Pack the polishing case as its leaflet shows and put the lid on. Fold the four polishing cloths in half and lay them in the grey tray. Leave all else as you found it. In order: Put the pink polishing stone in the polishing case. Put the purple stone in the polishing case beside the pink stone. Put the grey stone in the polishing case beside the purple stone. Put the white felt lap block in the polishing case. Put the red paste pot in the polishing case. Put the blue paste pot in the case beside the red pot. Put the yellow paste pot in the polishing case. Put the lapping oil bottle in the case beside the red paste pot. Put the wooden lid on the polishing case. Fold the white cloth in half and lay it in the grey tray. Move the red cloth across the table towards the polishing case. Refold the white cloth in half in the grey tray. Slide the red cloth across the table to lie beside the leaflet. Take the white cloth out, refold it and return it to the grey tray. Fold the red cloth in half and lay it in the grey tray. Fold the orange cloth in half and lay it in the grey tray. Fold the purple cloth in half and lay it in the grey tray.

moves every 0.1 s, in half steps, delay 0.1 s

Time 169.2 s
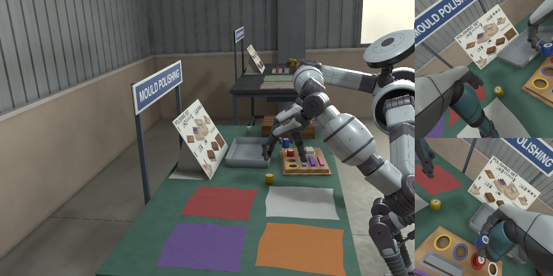C518 R580654687500600500401500512026t521534653i530582655m505580654e630596800 L567647621500600500591500458119t521514652i530370654m506370654e661668566

R521546466500498500500
R509548487
R505542496
R500528500t501511498m501498500
R500518500
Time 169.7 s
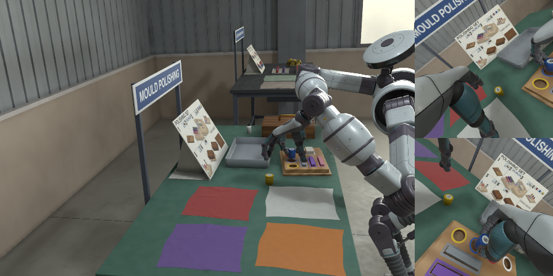C518 R584664681500600500401500511026t521534653i530582655m505580654e627601793 L566647621500600500591500458119t521514652i530370654m506370654e661669566

R500508500
hold
R500500500
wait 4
R500502500e501492498
R500506500
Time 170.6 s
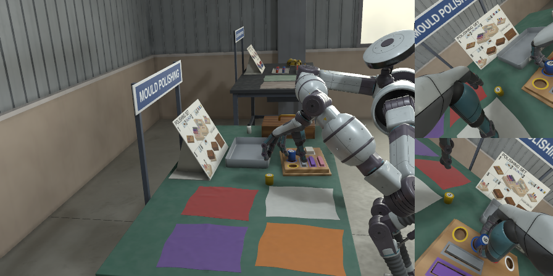C518 R584665681500600500401500510027t521533653i530581655m506580654e627603793 L567647621500600500591500458119t521514652i530370654m506370654e661669566

R500506500
R500506500
R498504499
R500504500
R500504500
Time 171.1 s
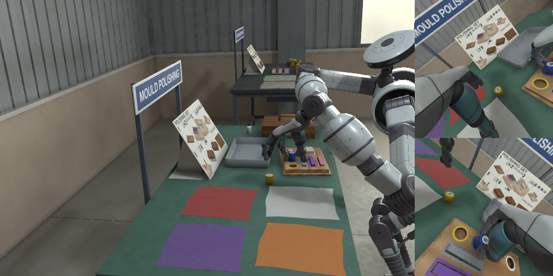C518 R584667681500600500401500510027t521533653i530581655m506580654e627602793 L567647621500600500591500458119t521514652i530370654m506370654e661669566

R500506500
R500506500
R500506500
R500504500
R500504500
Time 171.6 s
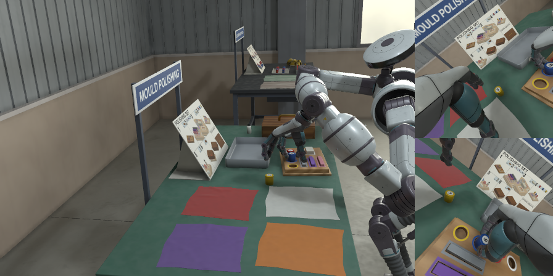C518 R584668681500600500401500510027t521533653i530581655m506580654e627603793 L567647621500600500591500458119t521514652i530370654m506370654e661669566

R500504500
R500506500
R500506500
R500504500
R500504500
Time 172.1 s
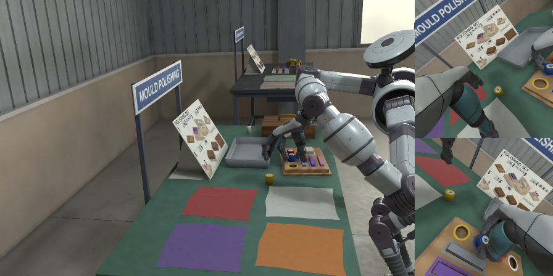C518 R584669681500600500401500510027t521533653i530581655m506580654e626604793 L567647621500600500591500458119t521514652i530370654m506370654e661669566

R500504500
R500506500t503512497m500498499
R500504500
R500506500
R500500500
hold
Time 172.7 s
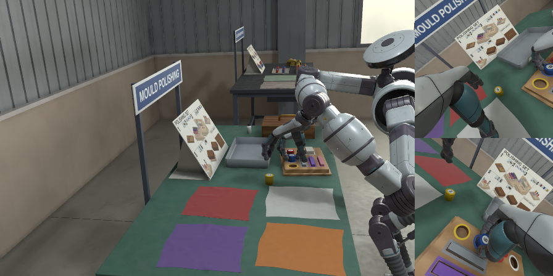C518 R584670681500600500401500510027t521534653i530581655m506580654e626605793 L567647621500600500591500458119t521514652i530370654m506370654e661669566

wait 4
Rt501506499i500495499m500499500
Rt500501500i500499500m500499500
Rt500499500i500501500m500501500
hold
Rt500499500i500501500m500502500
Rt500499500i500501500m500502500
Rt500495500i500505500m500505500
Rt500494500i500507500m500507500
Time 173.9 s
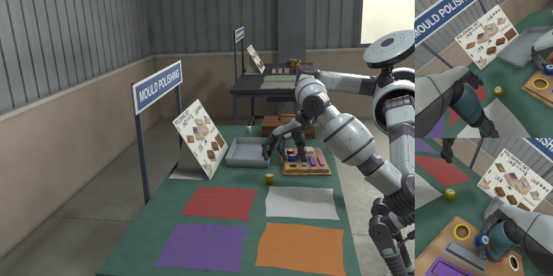C518 R584670681500600500401500510032t521531653i530584655m506582654e626605793 L567647621500600500591500458119t521514652i530370654m506370654e661669566

Rt500496500i500505500
Rt500499500
hold
Ri500499499m500501500
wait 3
R500492500t500498500i500502500m500502500 L498502503t500499500i500501500m500502500
R500482500t500497500i500503500m500503500 L495502507500502500500t500495501i500505501m500505500
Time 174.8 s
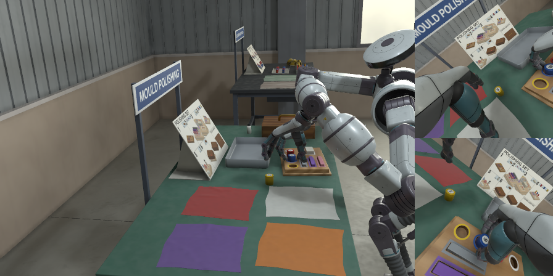C518 R584670681500600500401500510042t521527653i530589654m506589654e626605793 L567647621500600500591500458119t521514652i530370654m506370654e661669566

R500468500 L492504511500504500500t500492501i500508501m500508500
R500460500 L489506516500504500500t500490501i500509501m500510500
R500448503 L485508521500506500500t500490500i500510500m500511500
R500442510e509468509 L483510525500506500500t500490500i500510500m500511500
R500442524e513466524 L482510526500506500500t500490500i500510500m500511500
